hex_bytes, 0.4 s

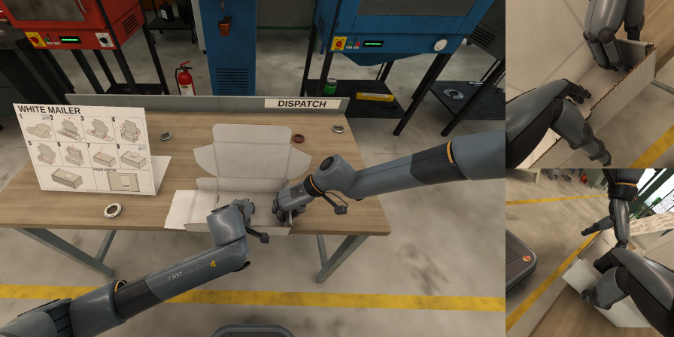R 112 631 335, 1 100 2, -100 1 -8, 10, tips 16 35 123, 25 62 125, 6 61 124, -14 58 121. L -24 645 310, -1 100 -4, -20 -4 -98, 96, tips 17 13 122, 29 -105 124, 6 -106 124, -18 -106 121. Base. Head 0 50. Camera 1465, 0 76 64, 100 0 0

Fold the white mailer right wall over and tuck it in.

8057FF800800800800FE68008008008008008008008008008008008007FE7C28008008008001888027A681C7F585C81880081480180F858801800800800800800
